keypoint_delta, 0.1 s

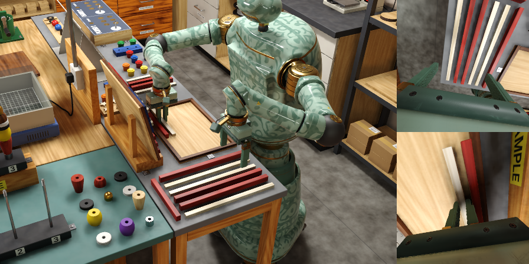R -106 1079 1626, 1 100 0, -88 0 -47, 15. L 140 944 1245, 1 100 1, -47 -1 88, 110. Base. Camera 1101, 2 57 82, 100 -3 0

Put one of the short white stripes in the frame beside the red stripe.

R500501500487501493513501507 L500500500 B500500500
